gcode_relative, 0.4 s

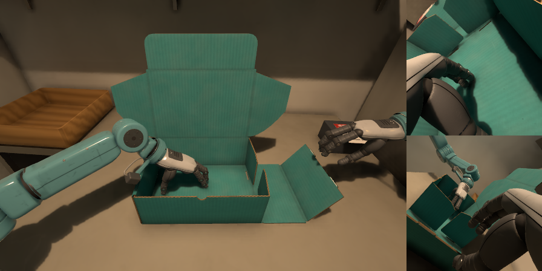R 541 -331 132, 6 51 -86, 6 86 52, 47, tips 15 16 124, 21 77 125, 4 78 125. L 539 52 15, 2 -3 -100, -22 98 -4, 96, tips 15 13 122, 22 -106 124, 5 -104 125. Base. Head 0 36. Camera 179 0 452, 81 0 -58, 0 -100 0

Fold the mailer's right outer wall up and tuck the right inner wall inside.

T1 G91 G1 X-0.4 Y19.8 Z-42.4 A1.4 B0.7 C0.4 S46.5
T2 M100 (thumb) 0.5 -3.6 0.6
T2 M100 (middle) -0.1 -1.3 -0.5
